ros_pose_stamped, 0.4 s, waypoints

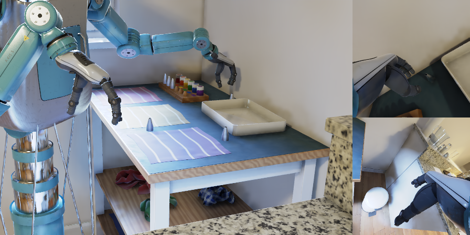R 401 -250 215, 0 0 -100, 100 0 0, 96, tips 15 -12 123, 21 106 124, 4 106 125. L 410 693 84, 5 8 -100, -55 -83 -10, 40, tips 15 -20 124, 21 -74 126, 4 -74 126. Base. Camera 928 -1029 508, -37 88 -31, 92 40 2
right_pose: {position: {x: 0.4012, y: -0.2496, z: 0.2145}, orientation: {x: 0.707, y: 0.707, z: -0.001, w: 0.000}}
right_gripper: {position: 0.0960}
right_thumb: {thumb_x: 0.0150, thumb_y: -0.0120, thumb_z: 0.1231}
right_index: {index_x: 0.0212, index_y: 0.1056, index_z: 0.1243}
right_middle: {middle_x: 0.0040, middle_y: 0.1063, middle_z: 0.1253}
left_pose: {position: {x: 0.4099, y: 0.6931, z: 0.0839}, orientation: {x: -0.956, y: 0.289, z: -0.011, w: 0.047}}
left_gripper: {position: 0.0396}
left_thumb: {thumb_x: 0.0146, thumb_y: -0.0197, thumb_z: 0.1244}
left_index: {index_x: 0.0214, index_y: -0.0742, index_z: 0.1258}
left_middle: {middle_x: 0.0041, middle_y: -0.0744, middle_z: 0.1256}
base: {forward: 0.0000, left: 0.0000, turn_left: 0.000}

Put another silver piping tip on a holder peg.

right_pose: {position: {x: 0.4011, y: -0.2496, z: 0.2145}, orientation: {x: 0.707, y: 0.707, z: 0.000, w: 0.000}}
left_pose: {position: {x: 0.4442, y: 0.6869, z: 0.0508}, orientation: {x: -0.956, y: 0.290, z: -0.013, w: 0.048}}
left_gripper: {position: 0.0399}
left_thumb: {thumb_x: 0.0147, thumb_y: -0.0196, thumb_z: 0.1244}
left_index: {index_x: 0.0213, index_y: -0.0742, index_z: 0.1258}
left_middle: {middle_x: 0.0041, middle_y: -0.0736, middle_z: 0.1255}
